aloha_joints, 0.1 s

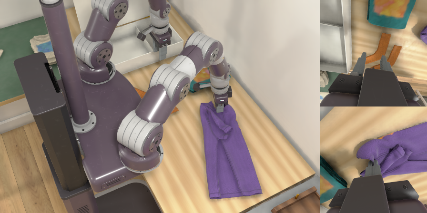R joints -28 62 12 77 -12 26 60, 492 20 58, 10 -5 -99, -36 -93 1, 3. L joints 20 35 -2 132 0 16 -19, 357 295 191, 0 0 -100, 1 -100 0, 43. Torso joints 777. Base. Camera -164 -778 1313, 28 57 -78, 90 -44 0
[0.341, 0.608, -0.041, 2.295, -0.003, 0.280, -0.328, 0.46, -0.491, 1.090, 0.214, 1.336, -0.206, 0.445, 1.045, 0.03, 0.777, 0.000, 0.000, 0.000]

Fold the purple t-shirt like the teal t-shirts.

[0.341, 0.608, -0.041, 2.296, -0.003, 0.279, -0.328, 0.46, -0.482, 1.045, 0.221, 1.375, -0.196, 0.436, 1.020, 0.00, 0.777, 0.000, 0.000, 0.000]
